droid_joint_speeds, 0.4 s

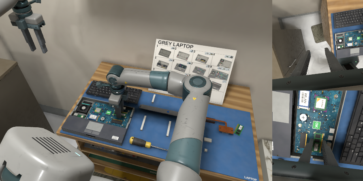R joints 95 20 -98 98 -87 83 -2, 593 -38 852, 0 0 -100, 98 -18 0, 29. L joints 125 33 -112 60 116 -103 14, 700 337 1154, 0 0 -100, -19 -98 0, 50. Torso joints 607. Base. Camera -56 -180 1696, 69 6 -72, 8 -100 0

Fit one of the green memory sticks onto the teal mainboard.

[0.01, 0.00, 0.00, 0.00, 0.01, 0.01, 0.00, 0.66, 0.00, 0.00, 0.00, 0.00, 0.00, 0.00, 0.00, 0.61, 0.000, 0.000, 0.000, 0.000]
